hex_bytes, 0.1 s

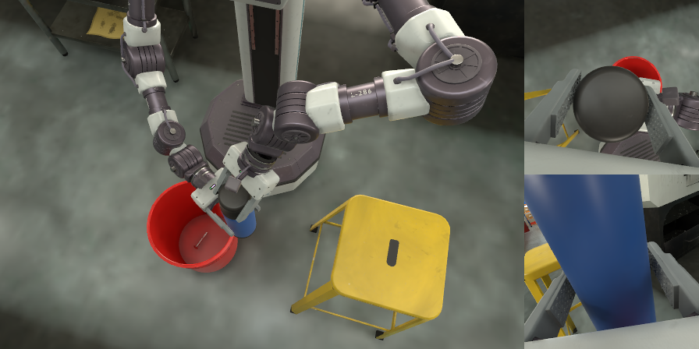R -64 896 234, 70 1 -71, -71 0 -70, 80. L -86 768 237, -44 82 -37, -65 -1 76, 71. Camera 1604, -2 93 37, 100 2 0

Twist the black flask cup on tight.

80080080080080080000080080080080080080067A
